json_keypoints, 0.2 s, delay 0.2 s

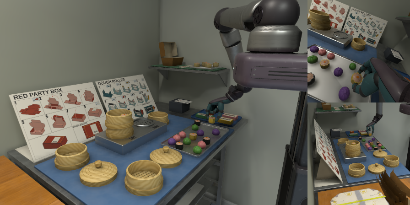R 247 -401 91, 15 29 -95, 95 -31 6, 18, tips 15 23 124, 15 69 125, 6 44 69, -10 41 62, -21 40 55. Base. Camera 145 738 471, 35 -90 -26, -93 -36 1
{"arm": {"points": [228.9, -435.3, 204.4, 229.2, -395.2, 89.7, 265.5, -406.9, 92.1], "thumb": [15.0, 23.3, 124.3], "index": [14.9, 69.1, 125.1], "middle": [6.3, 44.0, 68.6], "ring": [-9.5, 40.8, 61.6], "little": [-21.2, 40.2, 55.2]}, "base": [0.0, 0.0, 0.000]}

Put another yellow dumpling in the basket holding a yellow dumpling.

{"arm": {"points": [322.7, -364.5, 243.3, 323.4, -326.2, 129.0, 346.2, -329.3, 130.4], "thumb": [15.0, 26.8, 123.5], "index": [15.2, 65.5, 124.5], "middle": [6.3, 44.0, 69.0], "ring": [-9.6, 40.6, 61.6], "little": [-20.7, 39.7, 55.5]}}
